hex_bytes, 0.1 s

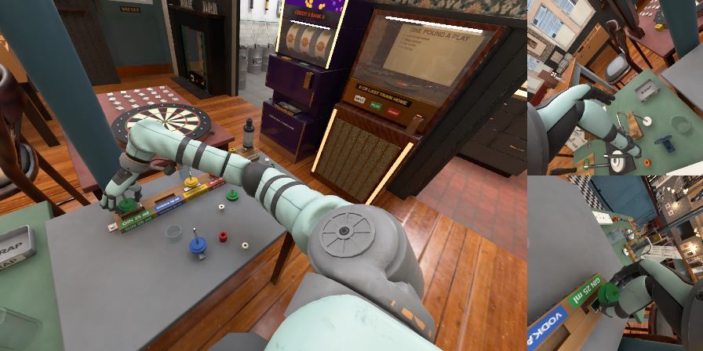R -321 450 340, -13 99 8, -61 -2 -79, 35, tips 12 16 104, 19 62 105, 3 63 105. L -481 231 27, 0 100 0, 79 0 -61, 81, tips 13 10 103, 18 -89 104, 3 -90 105. Base. Head -52 37. Camera 514, 7 67 74, 99 -11 0

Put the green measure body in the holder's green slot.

8107FC80A7FD8057DEC0E800800800800800800800800800800800800800800800000800800800800800800800800800800800800800800
